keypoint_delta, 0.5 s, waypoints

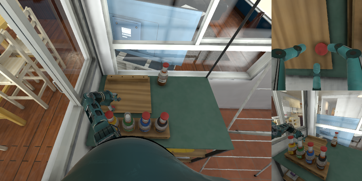R -168 802 445, 17 97 18, -64 24 -73, 60, tips 0 -38 153, 33 19 153, -33 19 153. Base. Head -8 55. Camera 880, 0 82 57, 100 0 0

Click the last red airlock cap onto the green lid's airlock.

R500514501497501497502498504t500500500i500500500m501500500 B500500500 E501500
